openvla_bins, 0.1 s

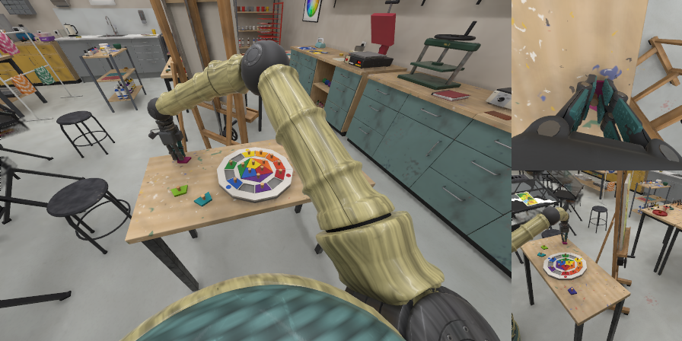R -377 -74 833, 0 73 69, 3 -69 73, 13. Base. Head -21 43. Camera 1349, 0 -73 -68

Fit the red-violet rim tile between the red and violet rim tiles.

128 128 128 128 128 128 0 128 128 128 128 128
